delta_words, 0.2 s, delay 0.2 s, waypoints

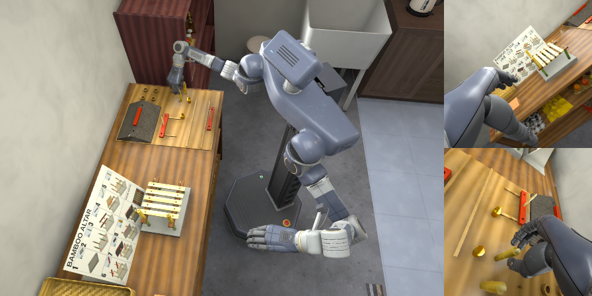R -245 1273 1183, 0 100 0, -37 0 -93, 21, tips 15 29 125, 24 65 125, 6 65 125, -10 40 66, -21 39 60. L 147 979 264, -23 97 6, 94 24 -26, 96, tips 15 12 123, 21 -106 124, 4 -106 125, -13 -107 122, -28 -104 102. Base. Camera 1374, 0 85 53, 100 0 0

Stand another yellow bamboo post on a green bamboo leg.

R down 12 cw 1 tipleft 1 close 9t500506500i500496500m500495500r500500499l501500500 L right 0 tipnear 1 B500500500
